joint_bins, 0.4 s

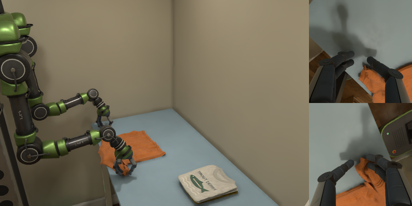R joints -1 -9 105 -18 -61 -151, 470 -247 831, 0 0 -100, -91 42 0, 29, tips 0 -24 145, 12 22 147, -12 23 147. L joints 17 -5 102 34 -75 120, 470 279 832, 0 -1 -100, 77 -64 1, 29, tips 0 24 146, 12 -23 147, -12 -23 147. Torso joints 688. Base. Camera 239 -1366 1693, 31 86 -39, 94 -35 -3

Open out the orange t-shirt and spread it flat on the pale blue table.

129 131 140 131 114 122 64 128 128 128 128 128 128 128 128 128 128 132 138 126 116 137 65 128 128 128 128 128 128 128 128 128 128 128 128 128
